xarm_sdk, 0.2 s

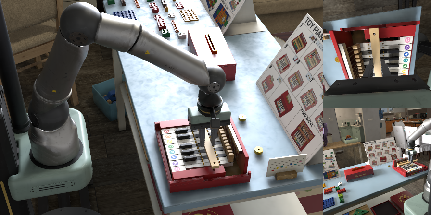R 473 -167 82, 1 1 -100, -100 4 -1, 21. Base. Camera 122 -1170 1059, 17 76 -63, 98 -22 -1
arm.set_servo_cartesian([473.4, -166.7, 81.5, -179.4, 0.8, -92.5])
arm.set_gripper_position(160)
base.move(0.0, 0.0, 0.0)

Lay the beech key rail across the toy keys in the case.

arm.set_servo_cartesian([471.9, -167.6, 74.5, -177.8, 1.5, -92.5])
arm.set_gripper_position(0)
base.move(0.0, 0.1, 0.0)
